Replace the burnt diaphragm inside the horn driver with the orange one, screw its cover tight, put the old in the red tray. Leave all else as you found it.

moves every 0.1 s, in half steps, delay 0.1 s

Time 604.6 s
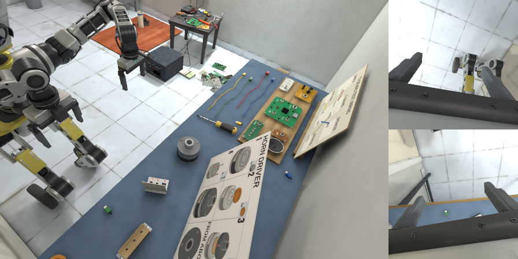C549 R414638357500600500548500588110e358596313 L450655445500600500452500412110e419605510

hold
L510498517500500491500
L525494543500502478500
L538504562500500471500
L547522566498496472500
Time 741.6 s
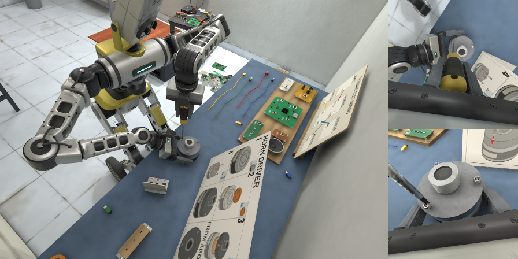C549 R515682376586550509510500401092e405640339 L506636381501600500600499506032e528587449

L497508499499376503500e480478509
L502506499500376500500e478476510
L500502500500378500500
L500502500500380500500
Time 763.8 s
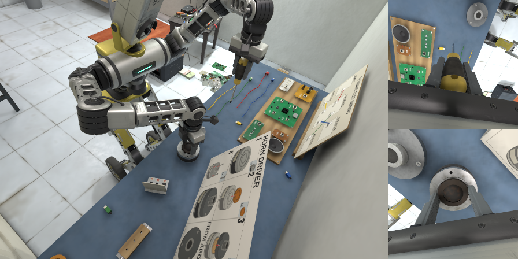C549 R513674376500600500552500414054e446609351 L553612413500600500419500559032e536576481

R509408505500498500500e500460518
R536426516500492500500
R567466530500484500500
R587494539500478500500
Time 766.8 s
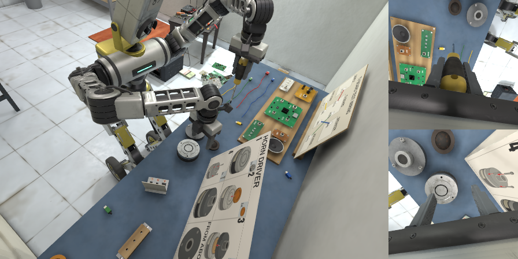C549 R519658368500600500566500425066e445605352 L553612413500600500419500559032e536576481

R412496416500506500500
R411496418501506502500
R410496417501506502500
R411496414499506503500
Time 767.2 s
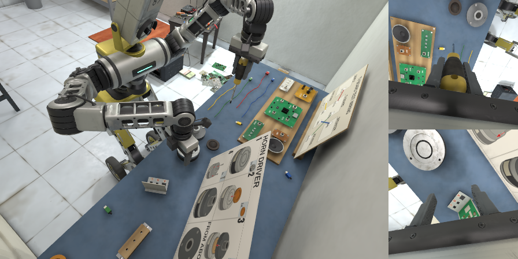C549 R502658352501600500563500423066e430606346 L553612413500600500419500559032e536576481

R412496416498506501500
R412498416500504500500e421512493
R412496416501504502500
R413496415500506500500
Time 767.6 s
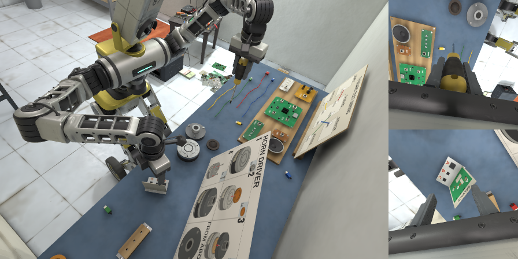C549 R483657333501600500560500420066e411609342 L553612413500600500419500559032e536576481

R412498416498506501500
R412496416498506501500
R412496416501506502500
R412496416501506502500
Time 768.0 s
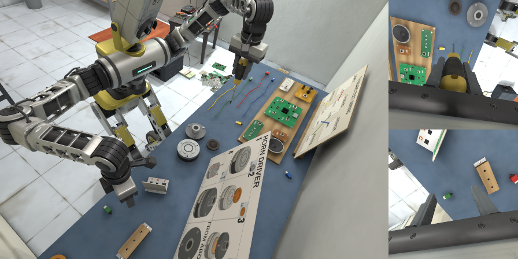C549 R461656312501600500556500417066e396615343 L553612413500600500419500559032e536576481

R412496416498504501500e474506506
R412496418498504501503e481500507
R412496416498506501500
R413496415498506501500
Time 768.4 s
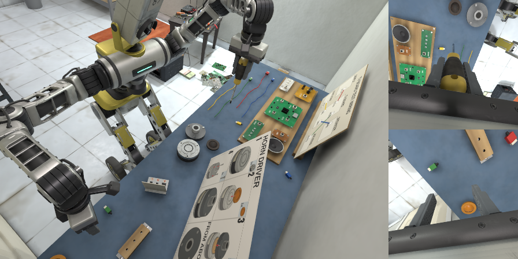C549 R442655294500600501553500415069e392616344 L553612413500600500419500559032e536576481

R414498417498506501500
R419496423
R448498451498502501500
R483498482
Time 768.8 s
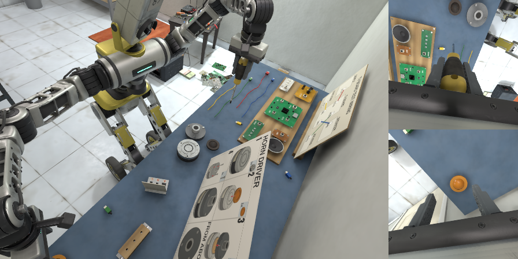C549 R424654277501600501550500413069e397616342 L553612413500600500419500559032e536576481

hold
R504500498
hold
R502506499500500500503
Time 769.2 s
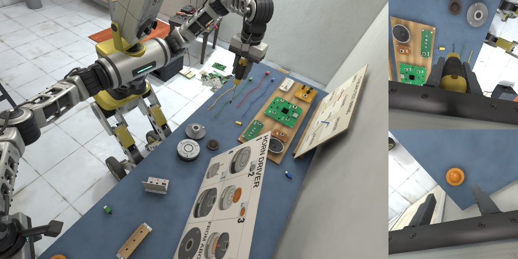C549 R423654276500600500550500413069e398616342 L553612413500600500419500559032e536576481

R500544496
R497590493500500500503
R494612492
R497606493
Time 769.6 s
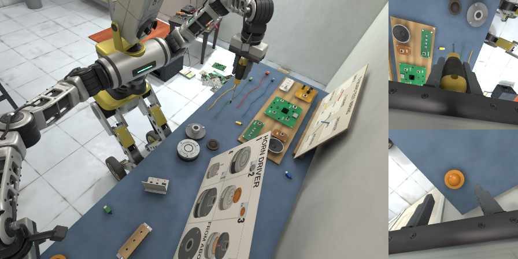C549 R423667275500600500550500413075e395622341 L553612413500600500419500559032e536576481

R497578495500500500500
R499550498
R500528500
R500518500500500500476
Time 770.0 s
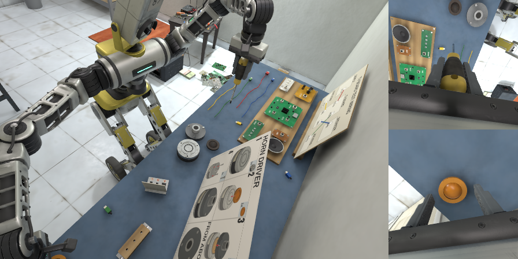C549 R423683275500600500550500413075e394627341 L553612413500600500419500559032e536576481

hold
R500502500
hold
hold
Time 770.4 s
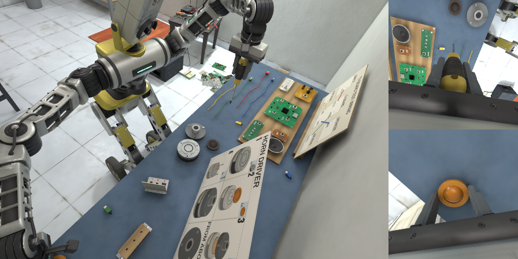C549 R423684274500600500550500413054e395627341 L553612413500600500419500559032e536576481

hold
R500446500
R503394501e512456503
R508378507
R516396519
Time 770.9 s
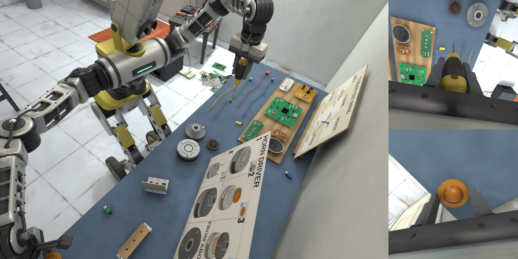C549 R423670275500600500550500413054e395623341 L553612413500600500419500559032e536576481

R538432542
R562462566
R576484581
R583496591
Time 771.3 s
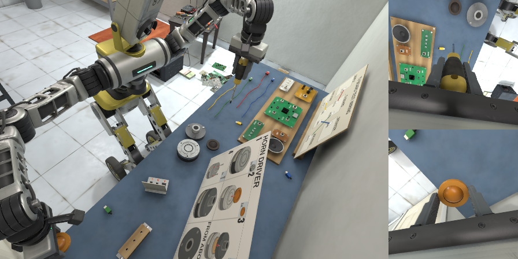C549 R435656288499600499550500413054e392617343 L553612413500600500419500559032e536576481

R586500597e491494504
R587500596e506490499
R587500596e516490497
R587502596e527486496
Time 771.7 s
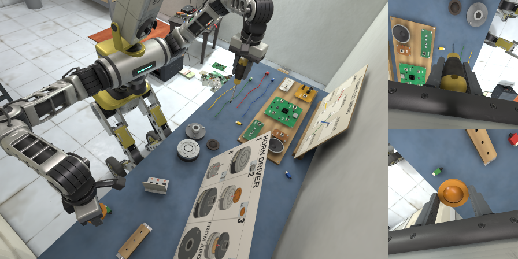C549 R453656308499600499550500413054e392615344 L553612413500600500419500559032e536576481

R587500596502498499500e538482495
R589500595e548478495
R587500596e556476496
R587500596
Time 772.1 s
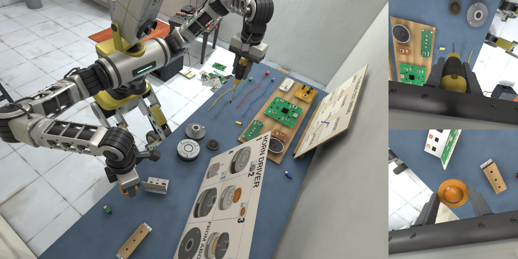C549 R472656329499600500551500414054e402610343 L553612413500600500419500559032e536576481

R587500596
R586500594
R586500594e583474512
R586500594e588474518
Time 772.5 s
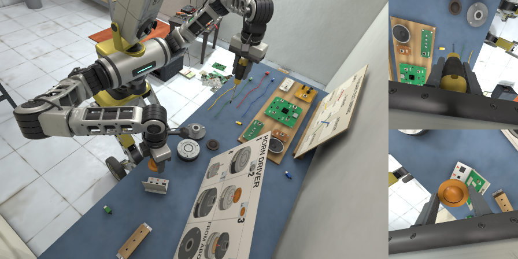C549 R490656349499600500551500414054e419605344 L553612413500600500419500559032e536576481

R586498594e592478525
R584498593e592482532
R579502587e588486536
R569508576
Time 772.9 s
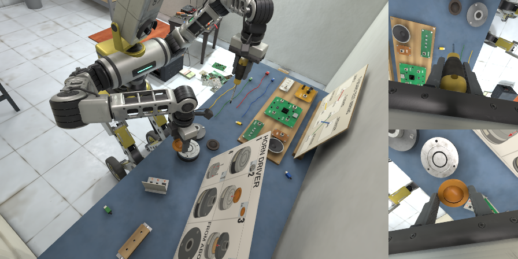C549 R508656369499600500551500414054e439601351 L553612413500600500419500559032e536576481

R544524546
R517536518501498497500
R501544502
R497546499500500500500
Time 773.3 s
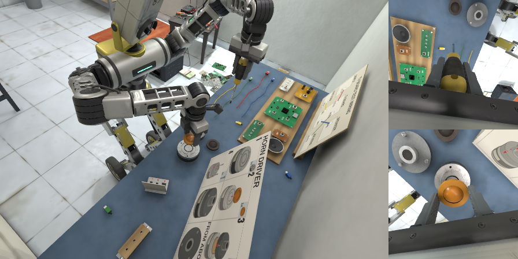C549 R514661376500600500552500414054e445603353 L553612413500600500419500559032e536576481

R499546498
R500544500
R500526500
hold
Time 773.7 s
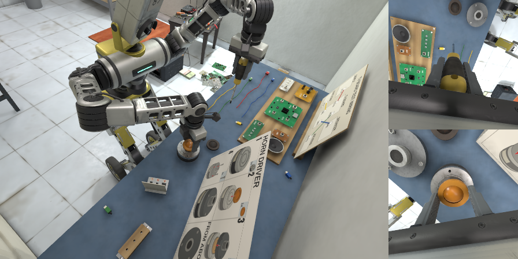C549 R514671376500600500551500414054e446607351 L553612413500600500419500559032e536576481

R500500500
hold
R500502500
R498508501
R497516504
R496516502
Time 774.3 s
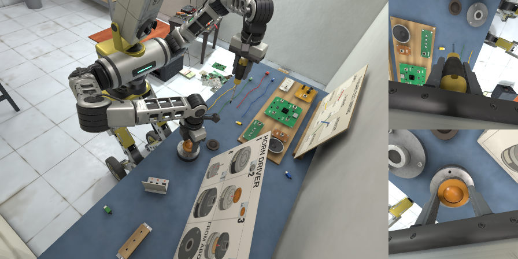C549 R514672376500600500551500414054e446608351 L553612413500600500419500559032e536576481

R498510501
R500508500
R500510500
hold
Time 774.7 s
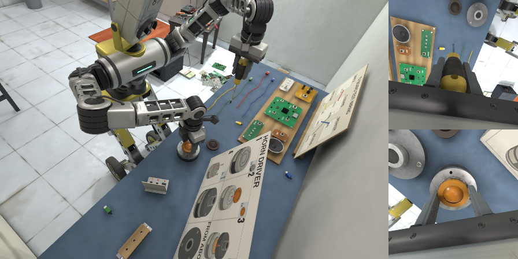C549 R513675376500600500551500414054e447609351 L553612413500600500419500559032e536576481

hold
R500498500
R500496500
hold
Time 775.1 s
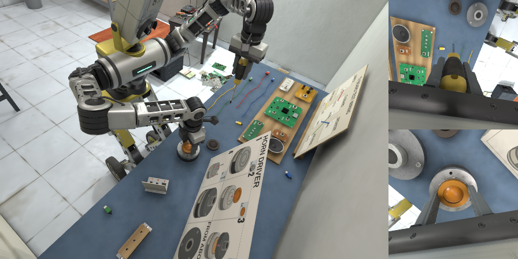C549 R513675376500600500551500414054e447609351 L553612413500600500419500559032e536576481

hold
hold
R498502501
hold
R500504500
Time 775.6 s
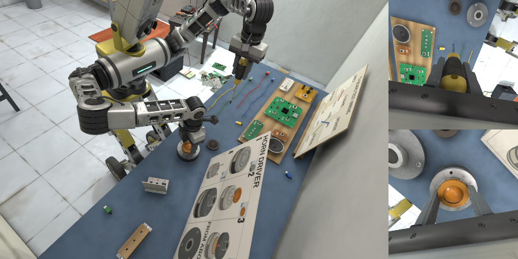C549 R513675376500600500551500414054e446609351 L553612413500600500419500559032e536576481

hold
hold
R500500500500500500514
hold
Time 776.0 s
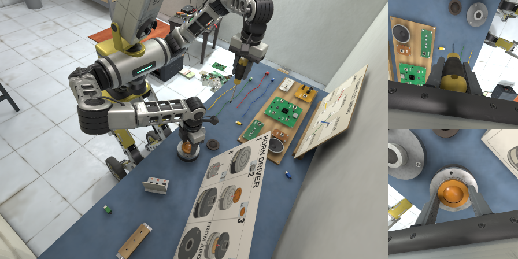C549 R513675376500600500551500414056e446609351 L553612413500600500419500559032e536576481

hold
hold
R500496500
R500476500
R503454505
